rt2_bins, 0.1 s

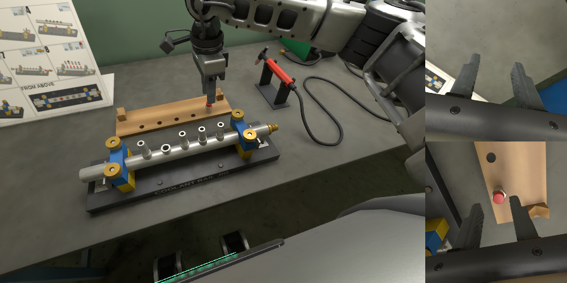R 481 -126 82, -1 0 -100, 100 0 -1, 35. L 361 331 217, 8 6 -99, -57 82 1, 41. Base. Head -17 54. Camera 110 -22 385, 57 -18 -80, -30 -95 0

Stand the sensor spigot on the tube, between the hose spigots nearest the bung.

0 128 128 127 128 128 128 175 128 128 128 128 128 128 160 128 128 128 128 128
